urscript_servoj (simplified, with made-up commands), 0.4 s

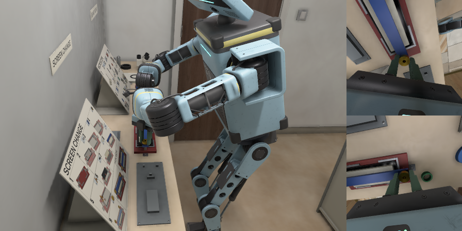R joints 68 35 -74 114 -124 95 69, 383 -131 826, 1 0 -100, 6 -100 0, 27. L joints 92 24 -101 108 -111 78 -39, 384 64 829, 0 0 -100, -81 59 0, 27. Torso joints 469. Base. Camera 437 1093 1518, -14 -87 -48, -99 13 6
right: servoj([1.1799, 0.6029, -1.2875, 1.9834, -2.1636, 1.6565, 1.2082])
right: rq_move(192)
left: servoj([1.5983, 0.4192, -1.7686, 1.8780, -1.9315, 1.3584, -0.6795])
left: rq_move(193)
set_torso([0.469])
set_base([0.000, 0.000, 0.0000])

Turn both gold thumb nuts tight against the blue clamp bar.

right: servoj([1.1515, 0.5986, -1.2560, 1.9810, -2.1767, 1.6699, 1.4579])
right: rq_move(211)
left: servoj([1.6133, 0.4151, -1.7899, 1.8760, -1.9213, 1.3397, -0.9381])
left: rq_move(211)
set_base([0.000, 0.000, -0.0001])
